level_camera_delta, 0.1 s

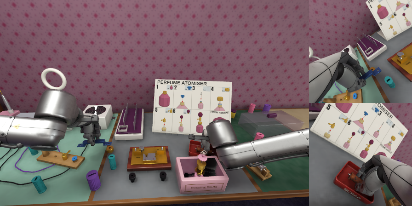R 230 476 477, 2 100 8, 29 -9 95, 16, tips 16 34 134, 25 66 135, 7 66 136, -11 47 60. L -237 372 424, 0 100 0, 4 0 -100, 9, tips 16 -37 134, 26 -61 135, 8 -61 136, -11 -46 60. Base. Camera 1300, 0 44 90, 100 0 0

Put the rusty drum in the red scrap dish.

R500500500500500500485t499503500i500498499m500498499r500499500 L500500500500500500491t500478492i498510496m498512495r500500500 B500500500
